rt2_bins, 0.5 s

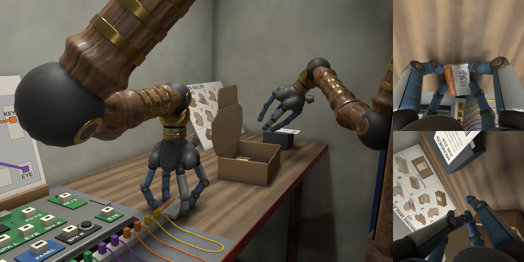R 703 -357 141, 63 17 -76, -55 78 -29, 0, tips 0 28 160, 32 5 189, -1 36 190, -32 4 190. L 457 218 15, 1 0 -100, -27 -96 0, 66, tips 0 43 176, 46 -13 176, 8 -42 175, -39 13 174. Base. Camera -272 620 401, 82 -53 -22, -54 -84 1

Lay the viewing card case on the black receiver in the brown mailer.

0 128 128 128 128 128 128 255 128 128 128 128 128 128 128 128 128 128 128 128 128 124 179 128 128 126 164 128 140 132 147 123 135 129 112 134 112 133 133 128 128 128
